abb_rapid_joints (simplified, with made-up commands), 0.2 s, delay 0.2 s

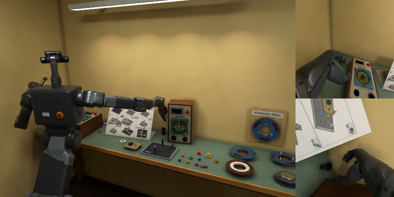R joints 59 72 -66 62 90 -39 -39, 516 -633 151, 10 -33 -94, 96 30 0, 52, tips 15 13 124, 24 80 125, 6 81 125, -10 40 66, -22 39 60. L joints 17 37 23 134 62 -96 59, 396 278 342, 24 -66 -71, -94 -34 0, 28, tips 15 -25 124, 24 -69 125, 7 -69 125, -10 -40 66, -21 -39 60. Torso joints 368. Base. Camera -1314 -908 836, 94 21 -26, 21 -98 -2
T_ROB_R: MoveAbsJ [58.7,72.4,-66.3,61.5,90.4,-38.8,-39.2], v10, fine, tool0;
T_ROB_R: g_MoveTo 52.2;
T_ROB_R: Set_thumb [14.8,13.3,124.4];
T_ROB_R: Set_index [23.6,80.5,125.5];
T_ROB_R: Set_middle [6.2,80.5,125.3];
T_ROB_R: Set_ring [-10.1,39.9,66.2];
T_ROB_R: Set_little [-21.5,39.2,59.5];
T_ROB_L: MoveAbsJ [16.7,36.7,23.3,133.5,62.4,-96.4,58.6], v10, fine, tool0;
T_ROB_L: g_MoveTo 28.3;
T_ROB_L: Set_thumb [14.8,-25.5,123.9];
T_ROB_L: Set_index [23.6,-68.6,125.3];
T_ROB_L: Set_middle [6.6,-69.0,124.8];
T_ROB_L: Set_ring [-9.8,-40.5,65.8];
T_ROB_L: Set_little [-21.1,-38.7,59.8];
Set_torso [367.8];
Set_base [0.0,0.0,0.0];

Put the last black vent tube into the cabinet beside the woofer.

T_ROB_R: MoveAbsJ [54.7,70.2,-66.1,58.6,92.4,-34.5,-41.8], v80, fine, tool0;
T_ROB_R: g_MoveTo 53.0;
T_ROB_R: Set_thumb [14.9,13.0,124.4];
T_ROB_R: Set_index [23.7,81.0,125.2];
T_ROB_R: Set_middle [6.3,80.1,124.8];
T_ROB_R: Set_ring [-10.4,40.0,66.6];
T_ROB_R: Set_little [-21.0,39.2,60.0];
T_ROB_L: MoveAbsJ [16.7,36.7,23.4,133.6,62.4,-96.4,58.6], v10, fine, tool0;
T_ROB_L: g_MoveTo 28.5;
T_ROB_L: Set_thumb [14.9,-25.3,123.9];
T_ROB_L: Set_index [23.6,-68.6,125.2];
T_ROB_L: Set_middle [6.7,-69.1,124.8];
T_ROB_L: Set_ring [-9.8,-40.6,65.7];
T_ROB_L: Set_little [-20.9,-38.6,59.8];
